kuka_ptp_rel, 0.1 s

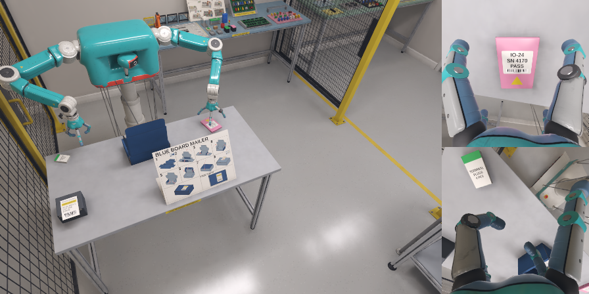R joints 53 81 -75 125 74 -69 -29, 339 -352 1003, 1 -1 -100, 4 100 -1, 46, tips 0 -29 111, 96 0 109, 0 30 111, -95 0 110. L joints 47 73 -73 94 -99 63 0, 411 437 930, -2 0 -100, 85 -53 -1, 126, tips 0 87 115, 87 0 114, 0 -87 114, -87 0 114. Torso joints 611. Base. Camera 1692 -203 2185, -59 34 -74, 44 89 5

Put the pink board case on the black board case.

R: PTP_REL {A1 -0.02, A2 0.05, A3 0.00, A4 0.09, A5 -0.04, A6 0.01, A7 0.05}
R: GRIP(45.9)
L: PTP_REL {A1 -0.78, A2 -1.42, A3 -0.38, A4 -1.76, A5 -0.69, A6 -1.09, A7 -0.36}
